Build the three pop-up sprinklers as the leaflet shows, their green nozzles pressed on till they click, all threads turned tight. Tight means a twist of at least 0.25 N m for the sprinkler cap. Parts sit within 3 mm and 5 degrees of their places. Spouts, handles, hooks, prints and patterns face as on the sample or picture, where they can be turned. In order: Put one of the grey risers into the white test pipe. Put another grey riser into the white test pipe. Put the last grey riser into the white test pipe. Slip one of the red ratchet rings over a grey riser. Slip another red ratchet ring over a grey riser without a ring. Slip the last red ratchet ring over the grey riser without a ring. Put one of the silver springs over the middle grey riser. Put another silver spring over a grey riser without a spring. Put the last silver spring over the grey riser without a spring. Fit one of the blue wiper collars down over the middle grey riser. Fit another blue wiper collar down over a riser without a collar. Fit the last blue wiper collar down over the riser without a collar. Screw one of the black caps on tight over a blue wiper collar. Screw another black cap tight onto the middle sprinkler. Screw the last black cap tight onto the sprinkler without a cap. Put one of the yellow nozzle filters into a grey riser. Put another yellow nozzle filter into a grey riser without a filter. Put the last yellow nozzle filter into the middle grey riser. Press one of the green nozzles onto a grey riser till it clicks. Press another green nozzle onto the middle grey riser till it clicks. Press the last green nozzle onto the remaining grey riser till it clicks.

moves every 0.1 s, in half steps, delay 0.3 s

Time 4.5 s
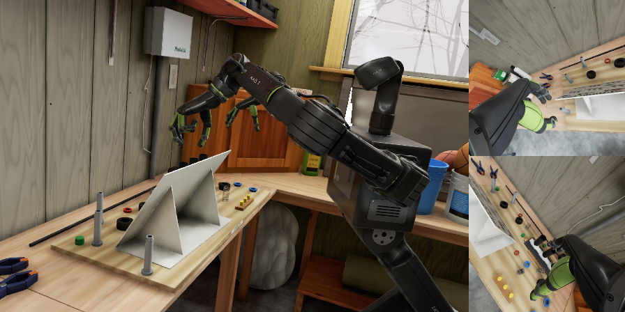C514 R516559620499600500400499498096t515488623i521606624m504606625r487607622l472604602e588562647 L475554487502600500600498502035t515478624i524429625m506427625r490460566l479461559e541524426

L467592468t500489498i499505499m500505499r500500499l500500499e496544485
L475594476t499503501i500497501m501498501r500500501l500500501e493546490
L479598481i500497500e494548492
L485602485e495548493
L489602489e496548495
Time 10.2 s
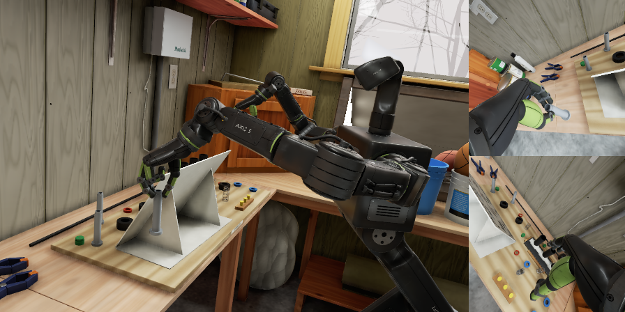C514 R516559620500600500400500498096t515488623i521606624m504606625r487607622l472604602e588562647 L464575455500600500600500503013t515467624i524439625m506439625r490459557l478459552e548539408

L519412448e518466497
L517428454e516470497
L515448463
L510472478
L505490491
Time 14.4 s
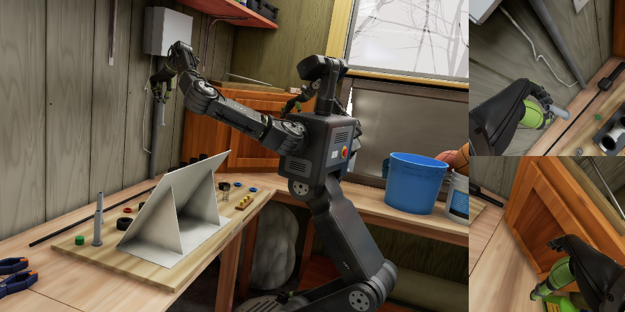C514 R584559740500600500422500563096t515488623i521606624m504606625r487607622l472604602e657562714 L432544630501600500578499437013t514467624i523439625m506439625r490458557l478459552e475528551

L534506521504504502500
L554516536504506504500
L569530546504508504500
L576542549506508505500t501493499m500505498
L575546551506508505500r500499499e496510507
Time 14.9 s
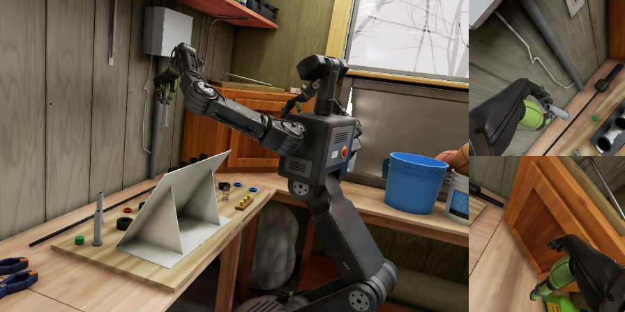C514 R584559740500600500422500563096t515488623i521606624m504606625r487607622l472604602e657562714 L436545633500600502577501436013t514467624i523439625m506439625r490458557l478459552e475529550

L576548549506508505500e496506516
L576548549506508505500t501492498e495508520
L574552548506510505500e494512526
L573552547506510505500e495512533
L571554546506508505500
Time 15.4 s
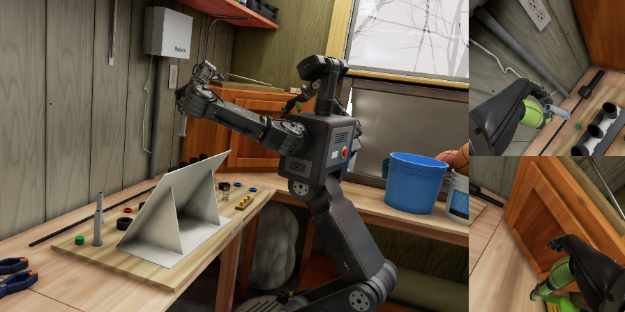C514 R584559740500600500422500563096t515488623i521606624m504606625r487607622l472604602e657562715 L457557647495600507571509431013t514467625i523439625m506439625r490457557l478459552e474532552

L569554545506508505500i499503499
L557550537506508505500r500500499
L544544529504506504500l500500499
L526528515t500491497
L510510503
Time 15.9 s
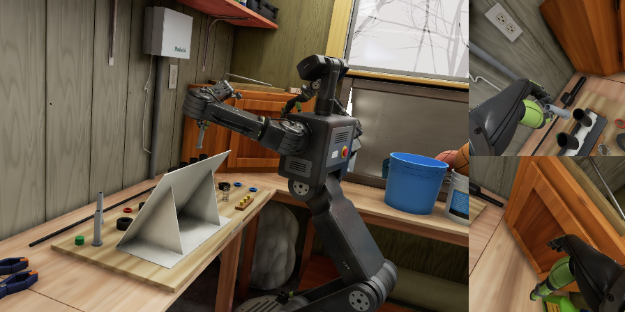C514 R584559740500600500422500563096t515488623i521606624m504606625r487607622l472604602e657562714 L476572661490599513565516426013t515467625i523439625m506439625r490457557l478459551e473535562

Li500504499
Lm500506497
hold
hold
hold
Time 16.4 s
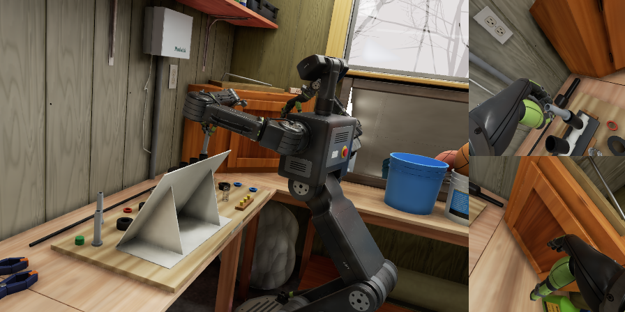C514 R584559740500600500422500563096t515488623i521606624m504606625r487607622l472604602e657562714 L480578664489598514563518425013t514467624i523439625m506439625r490457556l478459551e472538567

L497498496
hold
L499498497
hold
hold
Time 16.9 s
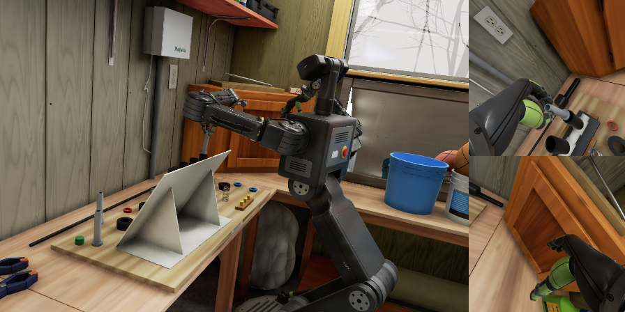C514 R584559740500600500422500563096t515488623i521606624m504606625r487607622l472604602e657562714 L480577664489598514563518425013t514467624i524440625m507440625r490457556l478459551e472538567

hold
L501500498502502501500
L504504497503502499500
L502508496
L502508496
hold
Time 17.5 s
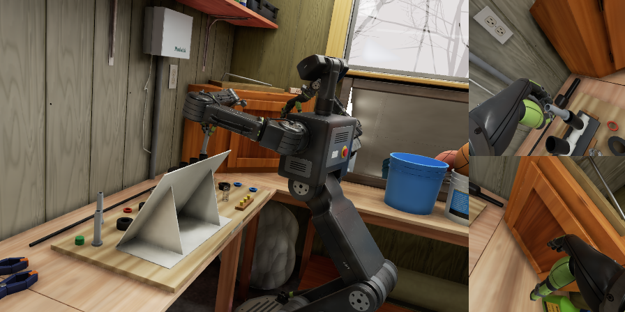C514 R584559740500600500422500563096t515488623i521606624m504606625r487607622l472604602e657562714 L480578665489598515563518424013t514467624i524440625m507440625r490457556l478459551e472538567

L503502495
L504500493
L504502491
L503502495t502490497m499505498
L499506497e502494501
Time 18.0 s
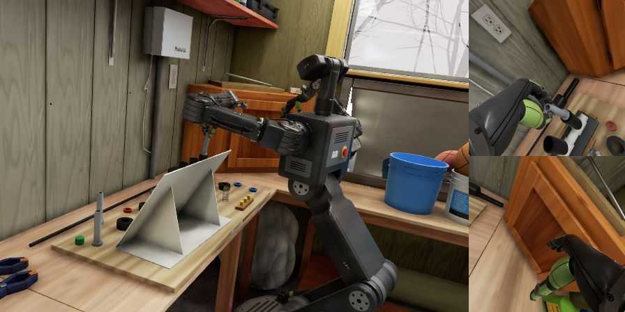C514 R584559740500600500422500563096t515488623i521606624m504606625r487607622l472604602e657562714 L481580664489598515563519424013t514467624i524440625m507440625r490457556l478459551e472540566

L497506501498500499500e502496505
L496506503497500496500e501500507
L496504503497500496500
L498502499
Lt500491498i499504499
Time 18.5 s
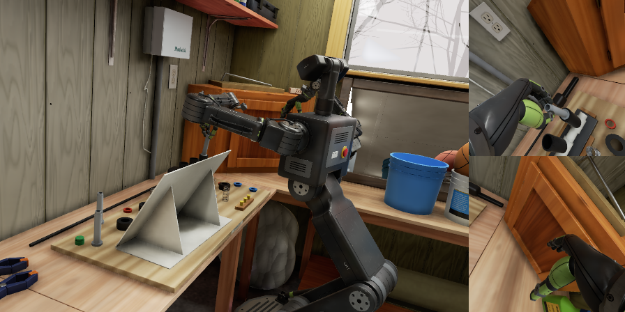C514 R584559740500600500422500563096t515488623i521606624m504606625r487607622l472604602e657562715 L481581664490598515563518424012t515467624i524439625m506440625r490457556l478459551e472539566

hold
hold
L494504504494500495500
L490514511487500489500
L488528516484502488500
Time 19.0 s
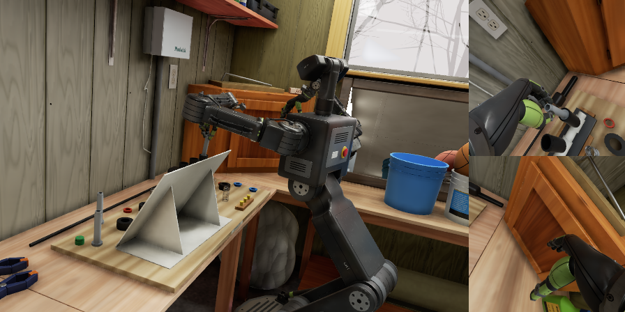C514 R584559740500600500422500563096t515488623i521606624m504606625r487607622l472604602e657562714 L480582664491599513563516424013t515467624i523439625m506440625r490457556l478459551e472540567

L486538515484502488500
L492546507489500490500
L497548501
L499546497
L500538496
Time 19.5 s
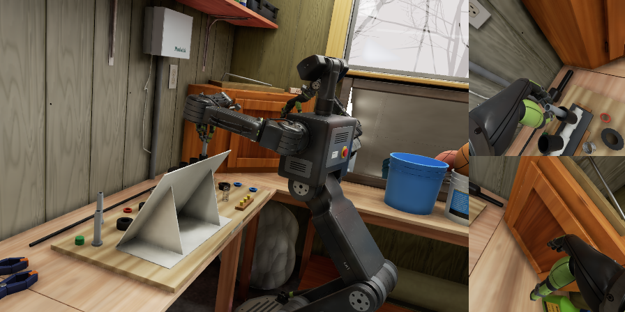C514 R584559740500600500422500563096t515488623i521606624m504606625r487607622l472604602e657562714 L478588667500600502563502423013t515467624i523439625m506440625r490457556l478459551e472541573

L500526496
L501514498t500493498i499503499m500503499
L501504498t500498500i500501500m500501500
L501500498t500501500i500499500m500499500
Lt500503500i500497500m500497500
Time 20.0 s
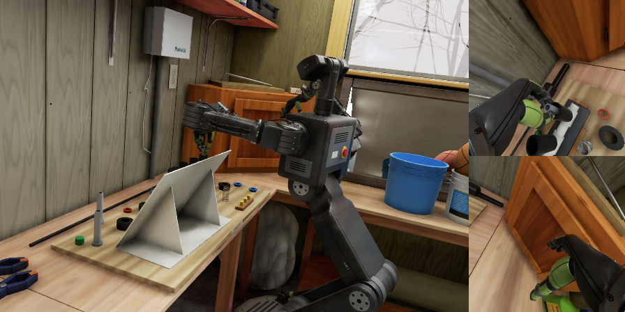C514 R584559740500600500422500563096t515488623i521606624m504606625r487607622l472604602e657562714 L478600667502600500564499423013t515467624i523439625m506440625r490457556l478459551e472547574

Lt500505500i500495500m500495500
Lt500507500i500493500m500493500r500502504l500501503
Lt501504500i500496500m500496500r500501504
Lr500502507l501502506
Ll501501503
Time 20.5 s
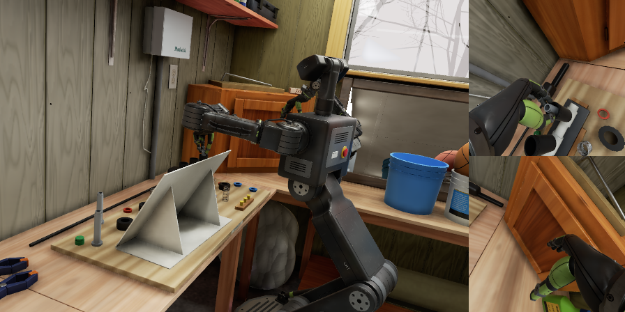C514 R584559740500600500422500563096t515488623i521606624m504606625r487607622l472604602e657562714 L478601668502600501564499423021t514471625i523435625m506435625r490457556l478459551e472548574

Lr500500504
Lr500500502l500500502
Lr500500502l500500503
Lr500500502l500500502
Ll501500502
R499488497e500492500 L499490497r500500501e502484501
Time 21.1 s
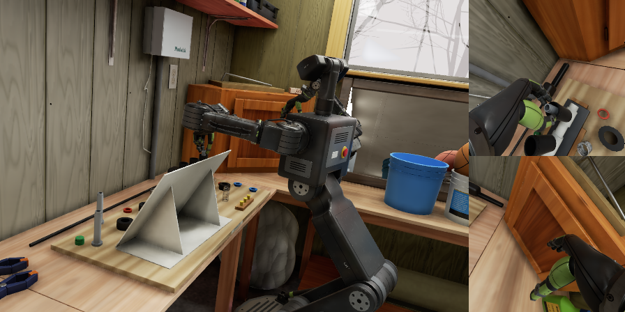C514 R584559740500600500422500563096t515488623i521606624m504606625r487607622l472604602e657562714 L478601668502600501564499423027t515474625i523432625m506432625r490459564l478461556e472548574

R499474497e500478500 L499474497e502470501
R502458496e497464501 L501458498e500464500
R502446496e496454503 L502448496e500456500
R499450497e497456501 L500454496e500458500
R499456497e500458500 L500458496e500458500
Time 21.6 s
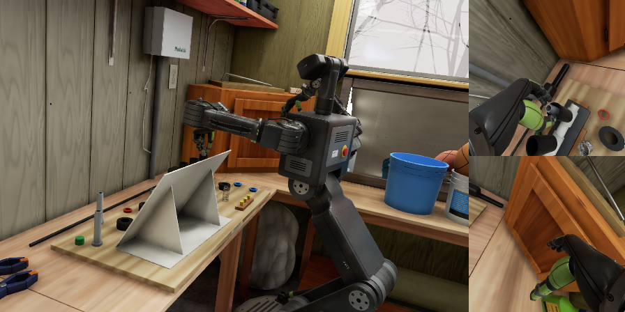C514 R584556740500600500422500563096t515488623i521606624m504606625r487607622l472604602e657560715 L478598668502600501564499423027t515474625i523432625m506432625r490460566l479461560e472545574

R499456497e500458500 L501456498e501458503
R502458496e500460500 L501458498e501460503
R502462496e500464500 L501464498e499466502
R500458496e500462500 L502460496e499462502
R500458496e501460498 L500458496e500458500
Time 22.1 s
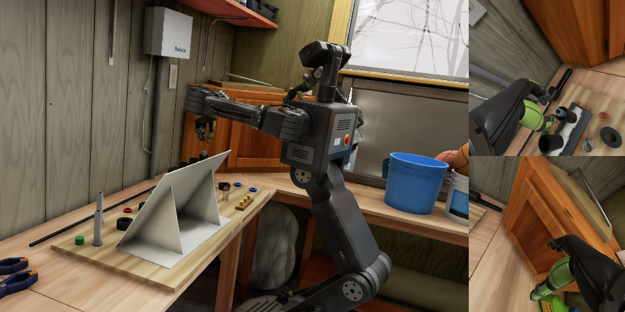C514 R584544740500600500422500563096t515488623i521606624m504606625r487607622l472604602e657548715 L478586668502600501564499423027t515474625i523432625m506432625r490460566l479461560e472533574

R500470496e504468497 L499470497e499464502
Re504484497
hold
hold
hold
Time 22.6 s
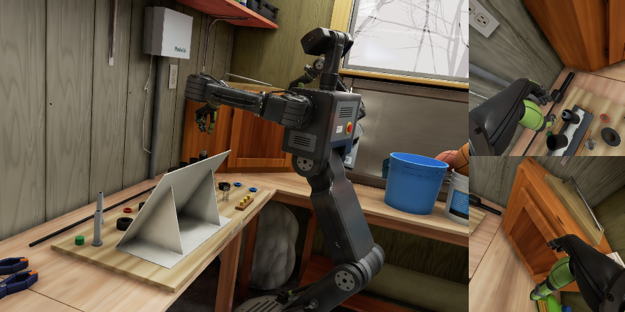C514 R584534740500600500422500563096t515488623i521606624m504606625r487607622l472604602e657538715 L478576668502600501564499423027t515474625i523432625m506432625r490460566l479461560e472522574

L500494496
L497496492t500502500i500498501m500497500
L487496473500496500500
L475498452500494500500i500498500
L460502429502492501500
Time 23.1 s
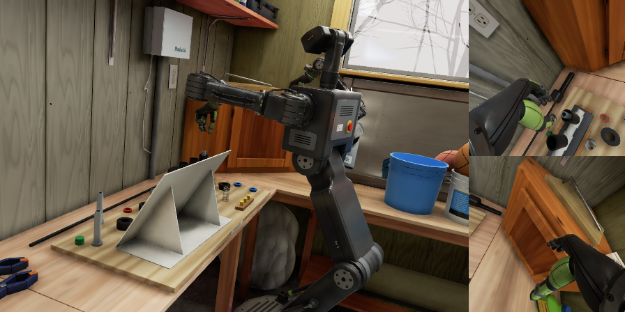C514 R584534740500600500422500563096t515488623i521606624m504606625r487607622l472604602e658537714 L478576668502600501564499423027t515474625i523432625m506432625r490460566l479461560e472522574

R500496496 L451510411500490500500e496506413
L447516404500488500500e502506411
L448516407500488500500
L449518410500488500500
L447518409498488499500
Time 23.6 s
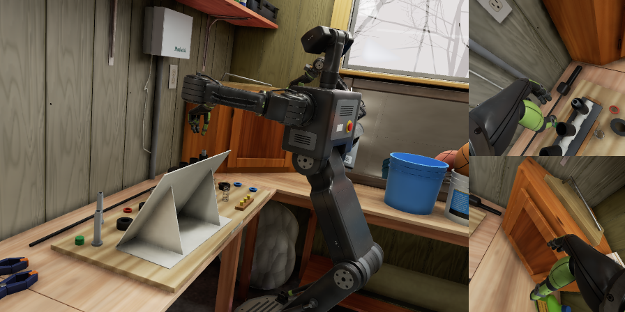C514 R584534740500600500422500563096t515488623i521606624m504606625r487607622l472604602e658537714 L470577654502600501568500427032t515476625i523430625m506429625r490460566l479461560e471523559

L448520407498488499500
L450520408500488500500
L448520407499488502500e528506429
L447520409499488502500e530502435
L447520409500486500500
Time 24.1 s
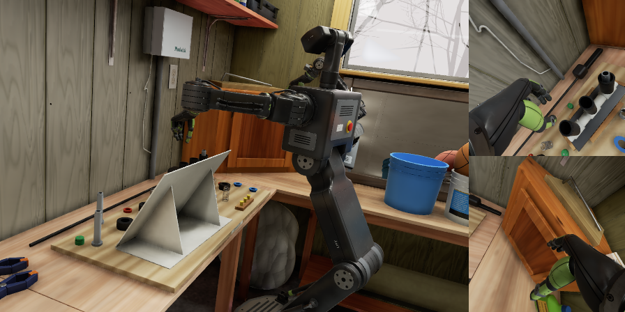C514 R584534740500600500422500563096t515488623i521606624m504606625r487607622l472604602e658537714 L455582629502600501576499435032t515476625i523430625m506429625r490460566l479461560e474527535

L449520410500486500500
L449520410500488500500
L449520410499488502500
L449522410499488502500
L449522410500488500500
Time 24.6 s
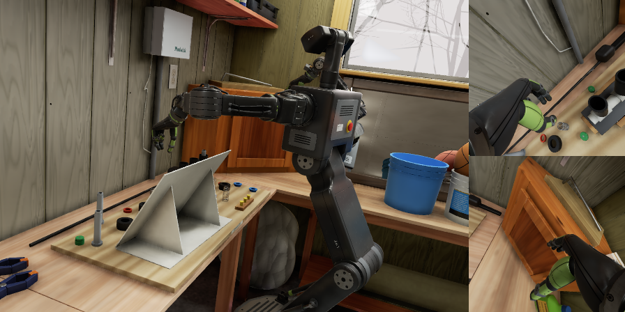C514 R584534740500600500422500563096t515488623i521606624m504606625r487607622l472604602e658537714 L441589604501600501583500445032t515476625i523430625m506429625r490460566l479461560e483530517

L449522410500488500500
L451522411500488500500
L451524411500488500500
L451524411499488502500
L451524411499488502500
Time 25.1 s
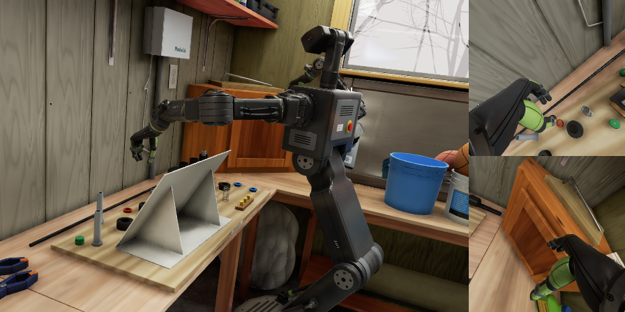C514 R584534740500600500422500563096t515488623i521606624m504606625r487607622l472604602e657537714 L427595580501600501589500454032t515476625i523430625m506429625r490460566l479461560e491531507

L451524411500488500500
L451528411500488500500
L453528414499488502500
L461526429499490502500
L470524447499492502500
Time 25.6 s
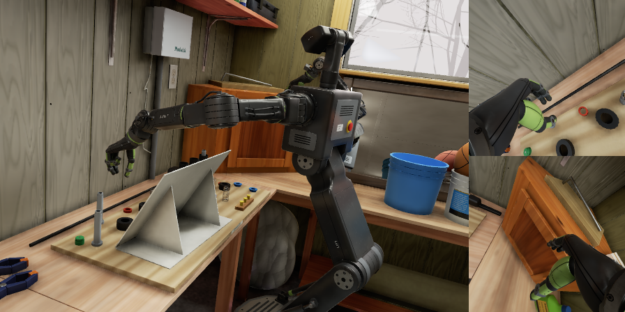C514 R584534740500600500422500563096t515488623i521606624m504606625r487607622l472604602e657537714 L413602556501600501594500465032t515476625i523430625m506429625r490460566l479461560e494532504

L485514472
hold
L503496499
hold
L503498499
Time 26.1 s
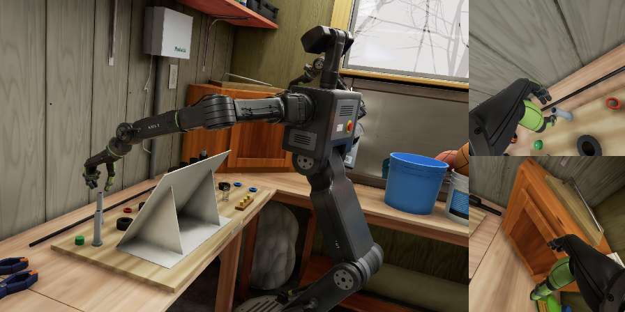C514 R584534740500600500422500563096t515488623i521606624m504606625r487607622l472604602e657537714 L403609539500600501596500472032t515476625i523430625m506429625r490460566l479461560e492533506

L504506502499500497500
L505514503
L505520503
L504522502
L502518501
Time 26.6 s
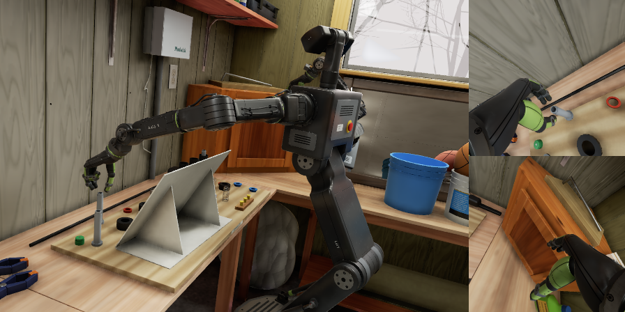C514 R584534740500600501422500563096t515488623i521606624m504606625r487607622l472604602e657537714 L403610539501600500596499472032t515476625i523430625m506429625r490460566l479461560e492533506

L501514498
hold
L502500501
hold
Lt500488500i500511500m500512500
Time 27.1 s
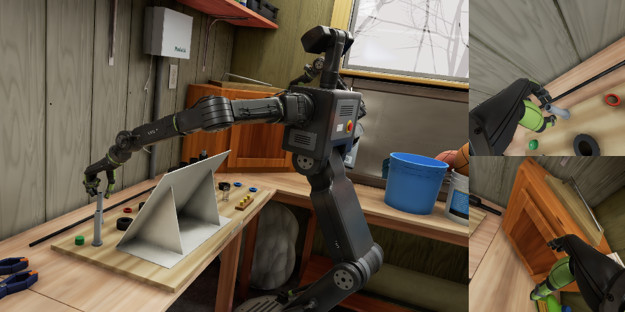C514 R584534740500600500422500563096t515488623i521606624m504606625r487607622l472604602e657537714 L404616539501600500596499472032t515476625i523430625m506429625r490460566l479461560e490535508

hold
Lt500494500i500508500m500507500
Lt500499499i500501499
Lt500494498i500501499m500502499r500500499l500500499
Lt501489497i500503499m500504498r500500497l500500497
Lt501489497i499504499m500505498
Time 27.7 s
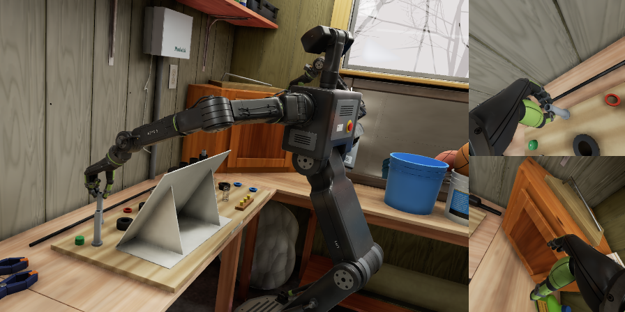C514 R584534740500600500422500563096t515488623i521606624m504606625r487607622l472604602e657537714 L404616539501600500596499472014t515468625i524439626m506439626r490460566l479461560e490535508

Li499505499r500500497l501500497
Lm500506498r500500497l501499498
Li499506499r500500497l501499498
Lr500500497l500500498
hold
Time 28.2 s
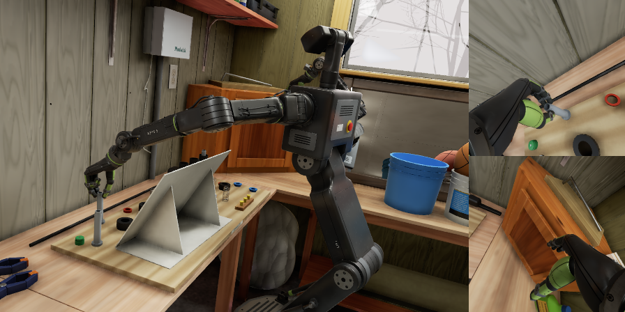C514 R584534740500600500422500563096t515488623i521606624m504606625r487607622l472604602e657537714 L404616539501600500596499472013t515466624i524438625m506439625r490460563l479461557e490535508

Li499505498r500499497l500500498
L504496500
hold
Lr499499498l500499499
L502498501
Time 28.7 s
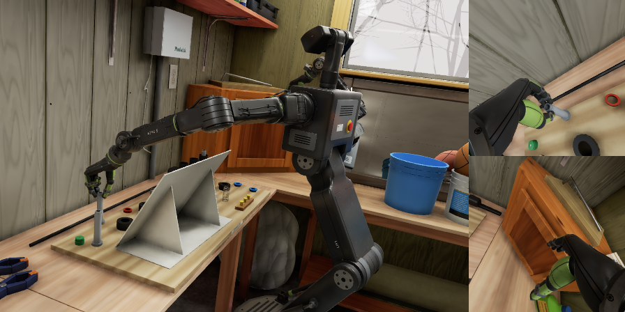C514 R584534740500600500422500563096t515488623i521606624m504606625r487607622l472604602e657537714 L404616539501600500596499472012t515467624i524439625m506439626r490459559l479460553e490535508

hold
L504494502r500499499l500499499
L512478513
L523458529500504500500
L536446549501506503500
L548444566503508504500
L555446574503508504500
